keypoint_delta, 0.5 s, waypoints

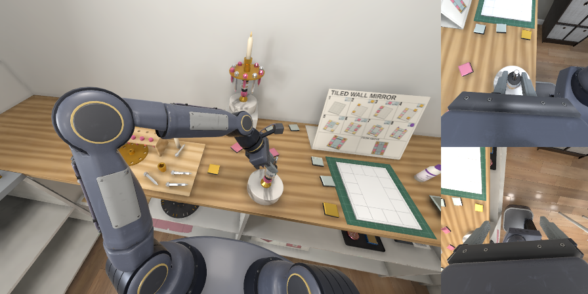R 499 312 -1, 0 100 0, 7 0 -100, 110. L 186 472 323, 63 77 -10, -14 -1 -99, 28. Base. Head 8 49. Camera 1504, 0 75 66, 100 0 0

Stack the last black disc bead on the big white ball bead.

R500500500500500500500500500 L499510499499501492502501511 B500500500
